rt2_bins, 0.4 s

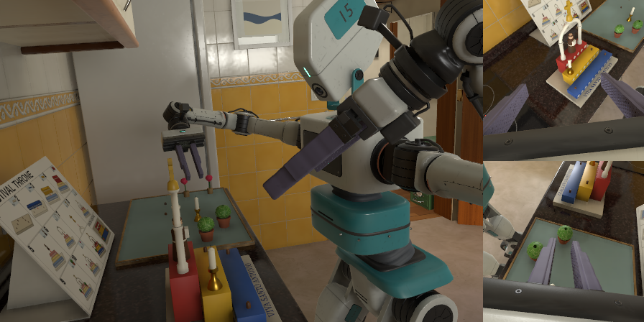R 453 -201 170, -4 77 -64, 100 6 1, 27. L 411 437 311, 50 -59 -64, -76 -65 0, 128. Base. Camera 630 914 450, -27 -94 -22, -95 30 -8

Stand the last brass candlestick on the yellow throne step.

0 125 84 93 128 128 128 201 128 128 128 128 128 128 0 128 128 128
